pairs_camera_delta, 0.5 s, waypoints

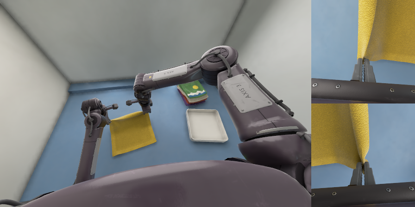R -69 51 706, -4 48 87, -31 -84 45, 5. L -300 113 661, -4 48 87, 31 84 -45, 3. Base. Camera 689, 0 -59 -81

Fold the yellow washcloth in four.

R: position x=+15 y=+18 z=-49 rotation rx=+4.9 ry=-1.7 rz=+0.7 grip=+1 | L: position x=+16 y=+21 z=-52 rotation rx=+4.7 ry=-1.9 rz=+0.8 grip=+2 | base forward=+0 left=+0 turn_left=+0.0
